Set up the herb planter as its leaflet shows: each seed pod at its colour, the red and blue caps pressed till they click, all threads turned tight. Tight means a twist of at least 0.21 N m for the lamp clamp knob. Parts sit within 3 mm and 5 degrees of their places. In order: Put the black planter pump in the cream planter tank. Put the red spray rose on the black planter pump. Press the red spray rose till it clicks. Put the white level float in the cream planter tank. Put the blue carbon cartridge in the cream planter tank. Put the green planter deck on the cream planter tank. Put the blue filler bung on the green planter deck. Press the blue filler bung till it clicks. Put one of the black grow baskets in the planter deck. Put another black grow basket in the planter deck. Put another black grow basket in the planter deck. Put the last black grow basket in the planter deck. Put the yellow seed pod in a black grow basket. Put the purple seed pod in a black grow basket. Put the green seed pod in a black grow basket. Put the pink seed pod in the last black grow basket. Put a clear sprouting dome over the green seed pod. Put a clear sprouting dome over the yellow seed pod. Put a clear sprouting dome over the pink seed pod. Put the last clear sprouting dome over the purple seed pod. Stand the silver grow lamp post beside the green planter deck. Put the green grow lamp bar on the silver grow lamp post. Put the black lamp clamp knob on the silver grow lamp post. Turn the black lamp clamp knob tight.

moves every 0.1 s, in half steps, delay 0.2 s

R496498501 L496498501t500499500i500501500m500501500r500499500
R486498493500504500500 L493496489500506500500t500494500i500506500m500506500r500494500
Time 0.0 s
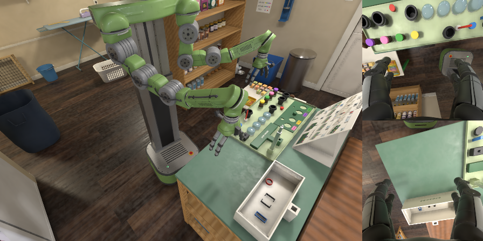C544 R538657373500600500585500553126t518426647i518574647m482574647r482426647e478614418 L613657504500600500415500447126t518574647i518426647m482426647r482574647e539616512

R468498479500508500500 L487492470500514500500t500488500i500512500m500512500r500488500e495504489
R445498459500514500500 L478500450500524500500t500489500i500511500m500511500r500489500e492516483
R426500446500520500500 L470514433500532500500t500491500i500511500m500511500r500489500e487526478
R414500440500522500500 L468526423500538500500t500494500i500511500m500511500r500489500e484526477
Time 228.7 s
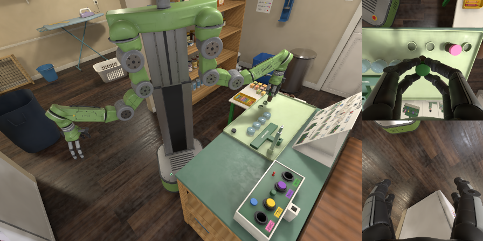C544 R343687405500600500512500401126t518426647i518574647m482574647r482426647e406652438 L641680486501600501575499566006t519511646i518489646m482489646r482512646e568640478

L498486396
L498486396
L496486396
L494486397
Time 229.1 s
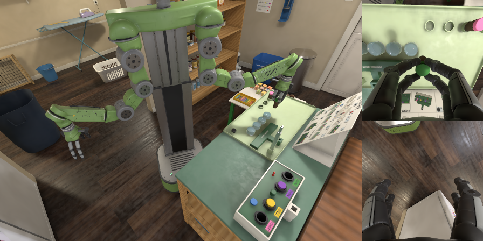C544 R343687405500600500512500401126t518426647i518574647m482574647r482426647e406652438 L641677463500600501575499566006t519511646i518489646m482489646r482512646e568638469

L492486397
L490484398
L484486399
L482486397
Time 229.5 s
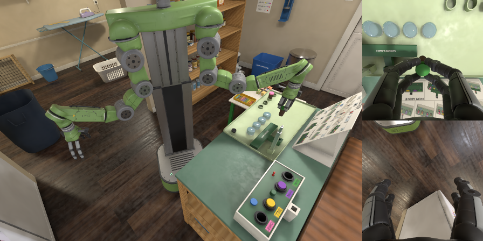C544 R343687405500600500512500401126t518426647i518574647m482574647r482426647e406652438 L640675443501600501575499566006t519511646i518489646m482489646r482512646e570637460

L478484398
L475484401
L473484402
L468484401
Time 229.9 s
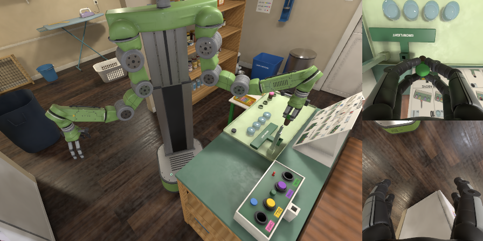C544 R343687405500600500512500401126t518426647i518574647m482574647r482426647e406652438 L636672420500600501575499566006t519511646i518489646m482489646r482512646e571634451

L465484403
L463484404
L459484405
L458484407
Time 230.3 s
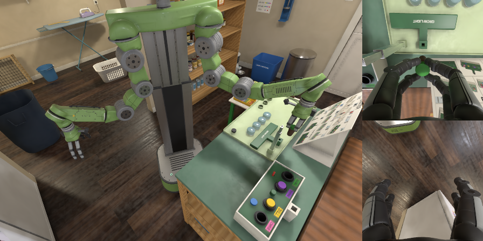C544 R343687405500600500512500401126t518426647i518574647m482574647r482426647e406652438 L628668396500600501575499566006t519511646i518489646m482489646r482512646e571632440

L456486408
L456486408
L456484408
L454484408
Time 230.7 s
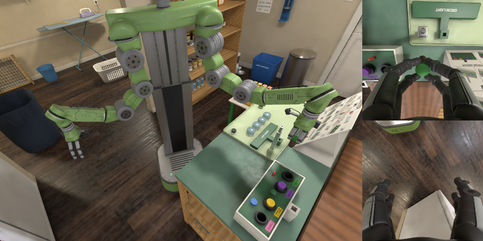C544 R343687405500600500512500401126t518426647i518574647m482574647r482426647e406652439 L619666375500600501575499566006t519511646i518489646m482489646r482512646e569628428

L454488408
L457500414
L464520424
L475532448
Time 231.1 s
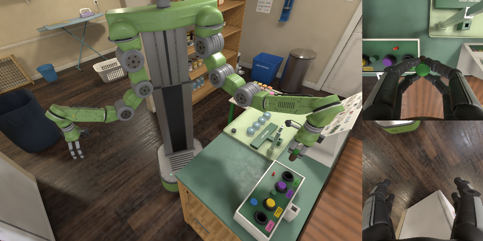C544 R343687405500600500512500401126t518426647i518574647m482574647r482426647e406652439 L610664356500600501575499566006t519511646i518489646m482489646r482512646e567623415

L489536478
L500528498
hold
hold
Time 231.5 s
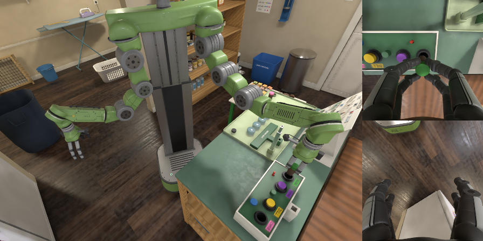C544 R343687405500600500512500401126t518426647i518574647m482574647r482426647e406652439 L605671347500600501575499566006t519511646i518489646m482489646r482512646e566623411

hold
L499500502
hold
hold
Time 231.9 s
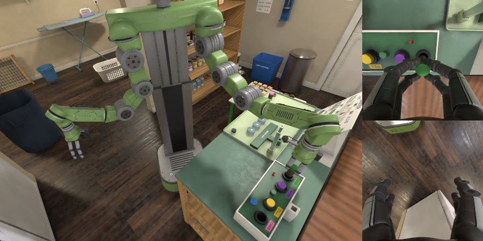C544 R343687405500600500512500401126t518426647i518574647m482574647r482426647e406652439 L606671347500600500575499566006t519511646i518489646m482489646r482512646e566624411

hold
hold
L501498504
L501498506
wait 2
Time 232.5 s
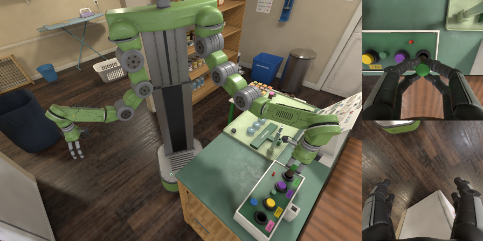C544 R343687405500600500512500401126t518426647i518574647m482574647r482426647e406652439 L606672347500600500575499566006t519511646i518489646m482489646r482512646e566624411

hold
L500506502
L503516503
L501526504
L500534502
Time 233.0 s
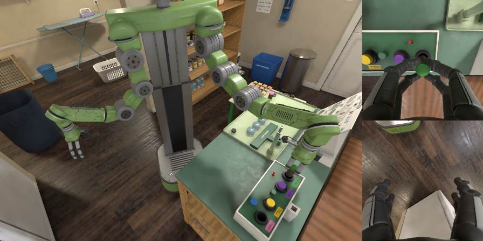C544 R343687405500600500512500401126t518426647i518574647m482574647r482426647e406652439 L606674347500600501575499566006t519511646i518489646m482489646r482512646e566625412

L500546502
L500550502
L499542502
L499528502
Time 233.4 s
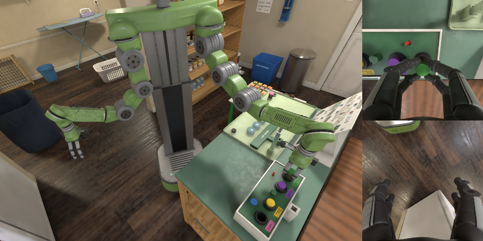C544 R343687405500600500512500401126t518426647i518574647m482574647r482426647e406652439 L606683347500600501575499566006t519511646i518489646m482489646r482512646e565627412

L500512502
hold
hold
hold
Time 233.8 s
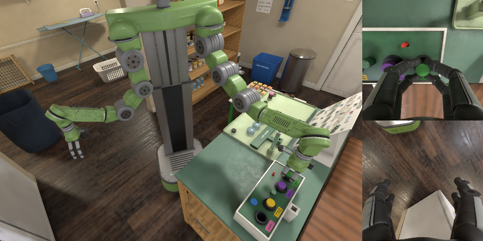C544 R343687405500600500512500401126t518426647i518574647m482574647r482426647e406652439 L606687347500600500575499566006t519511646i518489646m482489646r482512646e565628413

Lt500499499i500502499m500502499r500498499
L501498504t500501500i500501500m500501500r500499500
Li500499500m500499500r500501500
L500498502t500501500i500498500m500498500r500502500
Lt500502500i500497500m500497500r500503500
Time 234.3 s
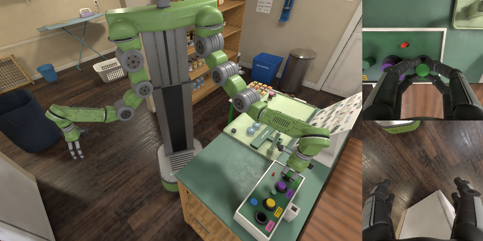C544 R343687405500600500512500401126t518426647i518574647m482574647r482426647e406652439 L606687347500600500575499566008t519512646i518488646m482488646r482513646e565628413

Lt500503500i500496500m500497500r500503500
Lt500510500i500489500m500490500r500510500
Lt500509501i500488501m500491501r500508501
Li500493501
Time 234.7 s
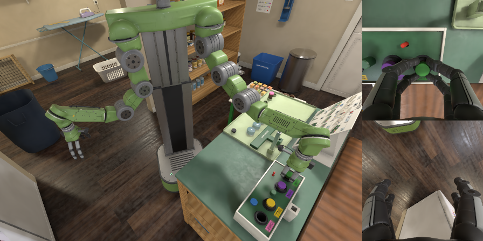C544 R343687405500600500512500401126t518426647i518574647m482574647r482426647e406652439 L606687347500600500575499566017t519517646i518484646m482484646r482517646e565628413

Lr500503501
L499494502
L499476504r500501500
L502456510
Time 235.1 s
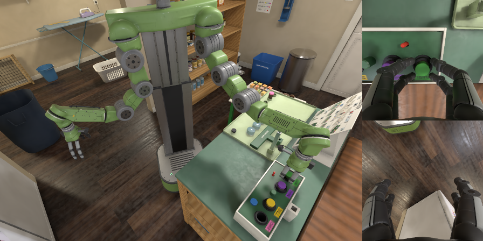C544 R343687405500600500512500401126t518426647i518574647m482574647r482426647e406652439 L606686347500600500575499566030t519523647i518476647m482477647r482523647e565628413

L516446531
L528446557
L539460579
L546476592
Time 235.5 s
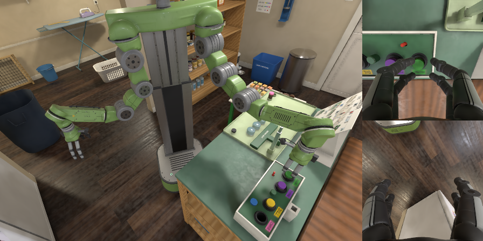C544 R343687405500600500512500401126t518426647i518574647m482574647r482426647e406652439 L609676353501600500575499566030t519523647i518476647m482477647r482523647e566630416

L550486597
L550490597
L550492597
L550490597
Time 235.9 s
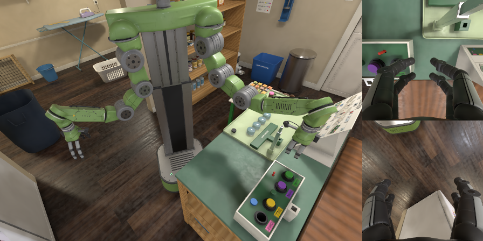C544 R343687405500600500512500401126t518426647i518574647m482574647r482426647e406652439 L619672373501600499575500566030t519523647i518476647m482477647r482523647e570634428

L548490598
L548492598
L546492600
L544492601
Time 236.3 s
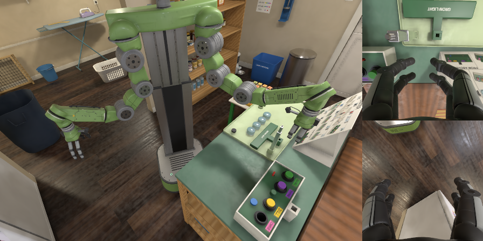C544 R343687405500600500512500401126t518426647i518574647m482574647r482426647e406652439 L631670397501600500575500566030t519523647i518476647m482477647r482523647e572634439

L542494599
L538498602
L535498603
L530500602
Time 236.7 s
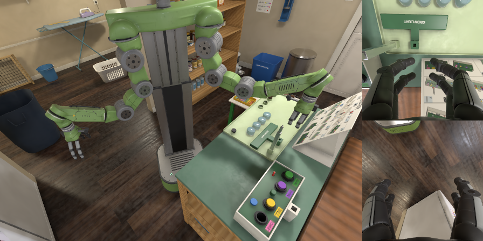C544 R343687405500600500512500401126t518426647i518574647m482574647r482426647e406652439 L639669416500600500575500566030t519523647i518476647m482477647r482523647e575634449

L528502602
L527502605
L523506606
L521506606
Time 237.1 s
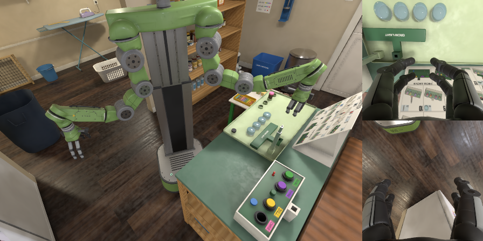C544 R343687405500600500512500401126t518426647i518574647m482574647r482426647e406652438 L645669438500600500575500566030t519523647i518476647m482477647r482523647e576634459

L517508605500498500500
L513510606
L509512607
L508512605
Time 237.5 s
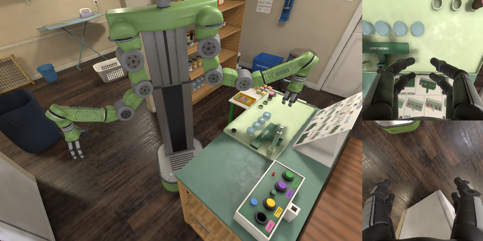C544 R343687405500600500512500401126t518426647i518574647m482574647r482426647e406652438 L650672464500600499574500567030t519523647i518476647m482477647r482523647e577634468

L508514605
L509514607
L507512607
L506512605
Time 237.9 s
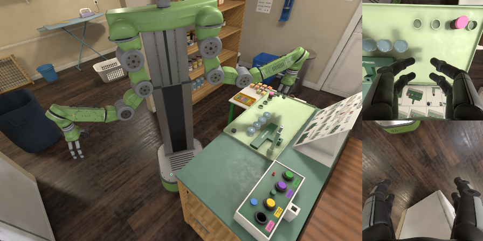C544 R343687405500600500512500401126t518426647i518574647m482574647r482426647e406652438 L651674484500600499574500567030t519523647i518476647m482477647r482523647e578635478

L508516603
L507522599
L506534587
L506546568
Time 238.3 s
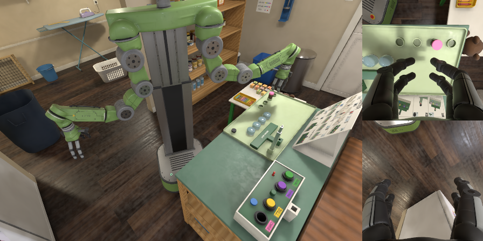C544 R343687405500600500512500401126t518426647i518574647m482574647r482426647e406652438 L653679509500600499574501567030t519523647i518476647m482477647r482523647e581634488

L503546538
L499536513
L498520500
hold
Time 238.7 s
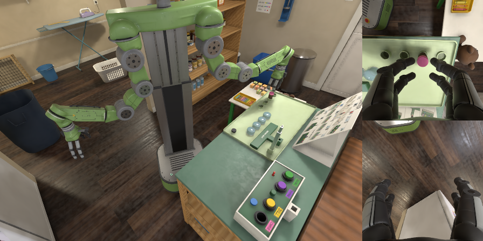C544 R343687405500600500512500401126t518426647i518574647m482574647r482426647e406652438 L654688516500600499574501567030t519523647i518476647m482477647r482523647e582637492

hold
hold
hold
hold
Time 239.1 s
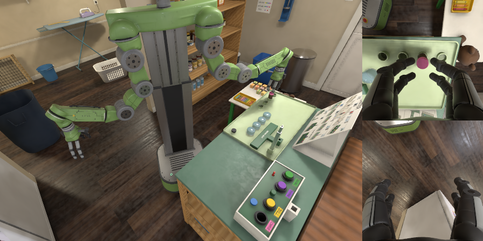C544 R343687405500600500512500401126t518426647i518574647m482574647r482426647e406652438 L654689516500600500574500567030t519523647i518476647m482477647r482523647e582637492

hold
hold
hold
L497498497
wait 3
L500508500
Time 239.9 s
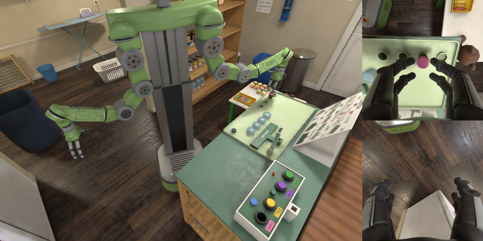C544 R343687405500600500512500401126t518426647i518574647m482574647r482426647e406652438 L654689516500600500574500567030t519523647i518476647m482477647r482523647e581637491

L500518498
L500524498
L500526500
L498526500
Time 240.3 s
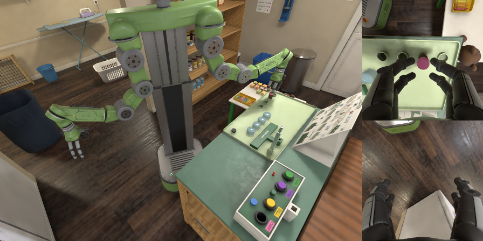C544 R343687405500600500512500401126t518426647i518574647m482574647r482426647e406652438 L654691515500600500574500567030t519523647i518476647m482477647r482523647e581639491

L498520500
L498510500
hold
hold
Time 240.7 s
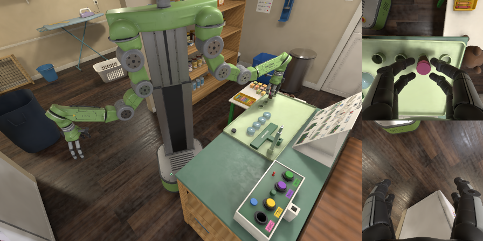C544 R343687405500600500512500401126t518426647i518574647m482574647r482426647e406652438 L654696516500600500574500567030t519523647i518476647m482477647r482523647e581640491

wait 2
L500500502t500495500i500505500m500505500r500495500
L501500504
Lt500495500i500505500m500505500r500495500
Lt500495500i500505500m500505500r500495500
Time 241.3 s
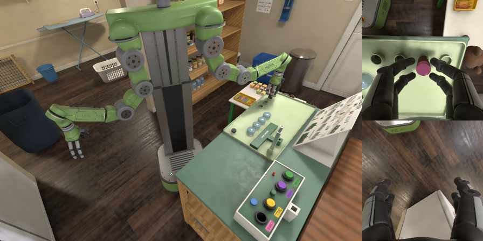C544 R343687405500600500512500401126t518426647i518574647m482574647r482426647e406652438 L654697516500600500574500567026t519520647i518479647m482479647r482521647e581640491

Lt500495500i500505500m500505500r500495500
Lt500495500i500505500m500505500r500495500
Lt500495500i500505500m500505500r500494500
Lt500499499i500502499m500502499r500498499
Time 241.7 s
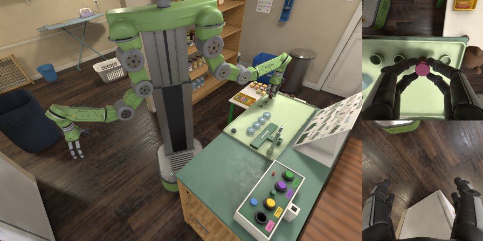C544 R343687405500600500512500401126t518426647i518574647m482574647r482426647e406652438 L654697516500600500574500567013t519514647i518485647m482485647r482515647e581640491

Lt500496498i500506497m500506497r500495497
hold
Lm500505498r500495498
Lt499496499i500504499r500496499
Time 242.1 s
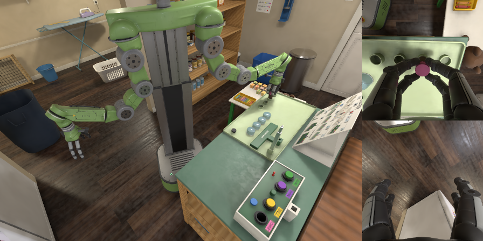C544 R343687405500600500512500401126t518426647i518574647m482574647r482426647e406652438 L654697516500600500574500567008t519511646i518488646m482488646r482512646e581640491

L498494500i500505499m500505499r500495499
L498476500
L499456494
L496440472
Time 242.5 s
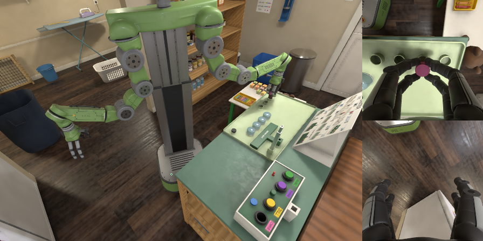C544 R343687405500600500512500401126t518426647i518574647m482574647r482426647e406652438 L654695516500600500574500567006t519511646i518488646m482488646r482511646e581639491

L493436444
L489450418i500505498m500506498r500495498
L487470400
L487482392
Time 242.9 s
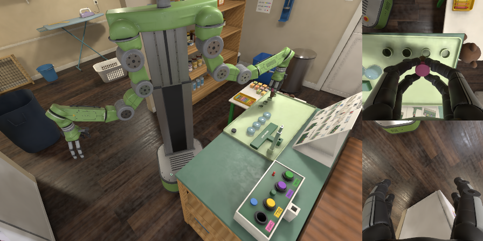C544 R343687405500600500512500401126t518426647i518574647m482574647r482426647e406652438 L653683505501600500574499567006t519511646i518488646m482489646r482511646e579638486

L487486392
L487488392
L487488392
L487488392
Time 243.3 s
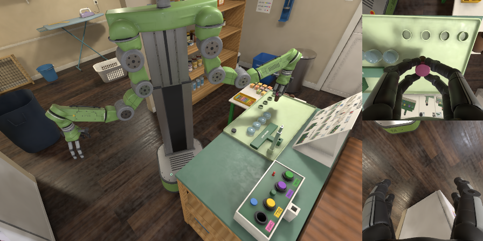C544 R343687405500600500512500401126t518426647i518574647m482574647r482426647e406652438 L650680485501600500574499567006t519511646i518489646m482489646r482511646e576639477

L485490393
L485488395
L484488397
L480486396
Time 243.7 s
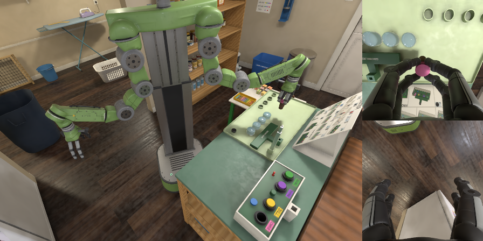C544 R343687405500600500512500401126t518426647i518574647m482574647r482426647e406652438 L647677461501600500574499567006t519511646i518489646m482489646r482511646e574639467

L478486396
L476488397
L472488398
L468486399
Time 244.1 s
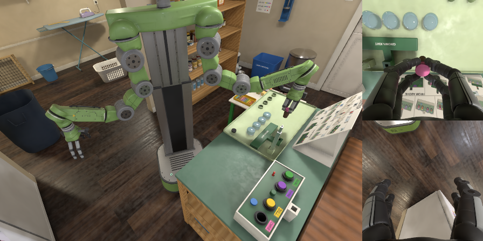C544 R343687405500600500512500401126t518426647i518574647m482574647r482426647e406652438 L643675438500600501574499567006t519511646i518489646m482489646r482511646e574638458

L466486399
L464486400
L461488402
L457486403
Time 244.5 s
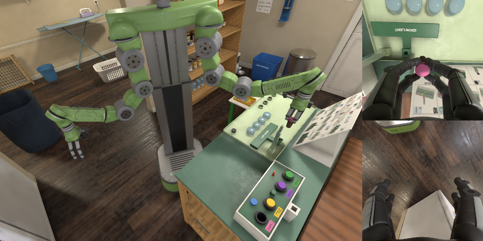C544 R343687405500600500512500401126t518426647i518574647m482574647r482426647e406652438 L635672412500600501574499567006t519511646i518489646m482489646r482511646e573636448

L455486406
L453486406
L451486407498498500500
L449486407
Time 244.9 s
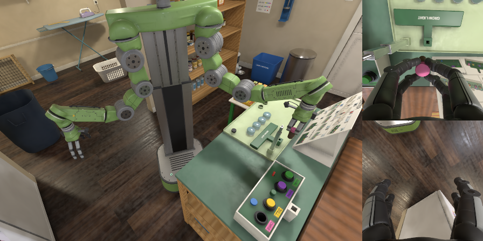C544 R343687405500600500512500401126t518426647i518574647m482574647r482426647e406652438 L627670394500600501574499567006t519511646i518489646m482489646r482511646e571634437

L447486408
L447486408
L448488410
L450486409
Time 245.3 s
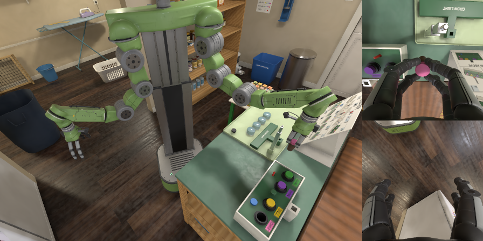C544 R343687405500600500512500401126t518426647i518574647m482574647r482426647e406652439 L615667370500600501574499568006t519511646i518489646m482489646r482511646e568631425

L450486409
L451486415
L455488422
L467490440
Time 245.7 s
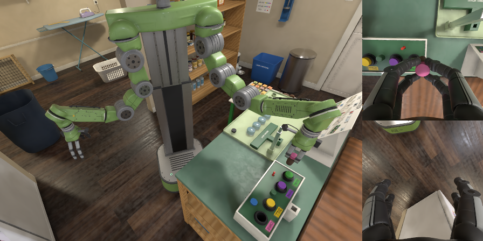C544 R343687405500600500512500401126t518426647i518574647m482574647r482426647e406652439 L605665352500600501574499568006t519511646i518489646m482489646r482511646e565625412

L478492460
L490494482
hold
hold
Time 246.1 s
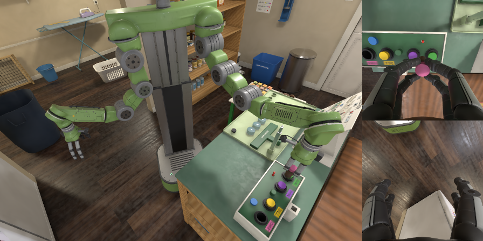C544 R343687405500600500512500401126t518426647i518574647m482574647r482426647e406652439 L598663340500600501574500568006t519511646i518489646m482489646r482511646e563619406

hold
hold
L501500504
L503500505
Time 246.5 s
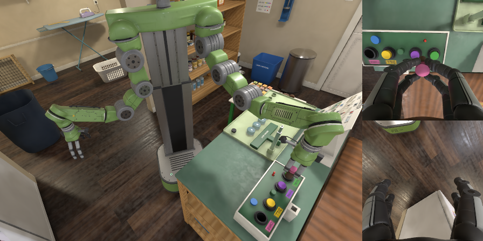C544 R343687405500600500512500401126t518426647i518574647m482574647r482426647e406652439 L598663340500600500574500568006t519511646i518489646m482489646r482511646e563619406

hold
hold
hold
B501498500
